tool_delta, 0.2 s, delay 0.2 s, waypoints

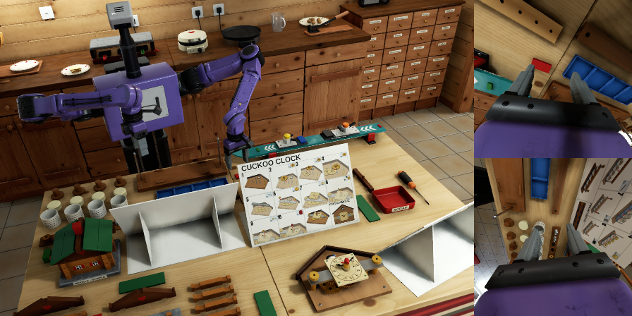R -400 771 1210, 0 100 1, 55 0 -84, 52. L -61 972 1373, 0 100 1, -86 0 -52, 71. Base. Camera 1078, -4 57 82, 100 6 0

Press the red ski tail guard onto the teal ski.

R500500499500500500500 L465465544500501522500 B500500500
